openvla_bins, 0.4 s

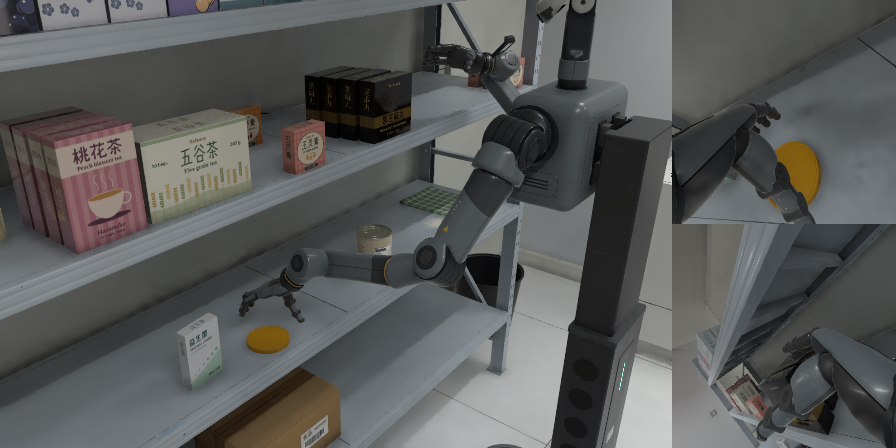R 311 -452 1746, -55 41 -73, -81 -48 34, 96, tips 17 -13 122, 29 106 124, 6 107 125, -18 107 121. L -164 241 1677, -1 88 47, 94 17 -29, 96, tips 17 29 114, 31 -122 113, 6 -124 113, -20 -123 111. Camera 976, -2 -91 -41

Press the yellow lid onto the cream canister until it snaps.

128 128 128 128 128 128 255 128 128 128 128 128 128 128 128 128 128 128 128 121 152 128 127 125 123 255 127 123 131 128 132 130 128 131 130 128 128 128
